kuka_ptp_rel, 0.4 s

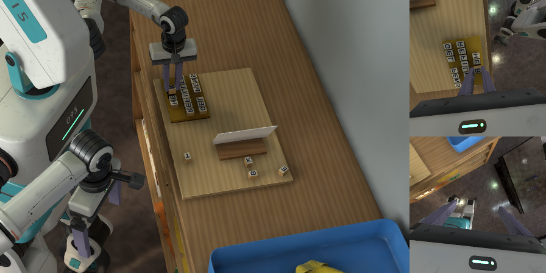R joints 137 50 -100 119 -51 99 -111, 316 -197 310, 0 0 -100, 0 -100 0, 128. L joints 111 120 -111 138 -99 96 -36, 213 440 69, 0 0 -100, -82 -57 0, 21. Torso joints 393. Base. Camera 706 -800 1507, -18 60 -78, 93 37 7

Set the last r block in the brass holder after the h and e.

L: PTP_REL {A1 -1.50, A2 -0.07, A3 -2.76, A4 -0.52, A5 -2.47, A6 -3.36, A7 -0.62}
L: GRIP(0.4)
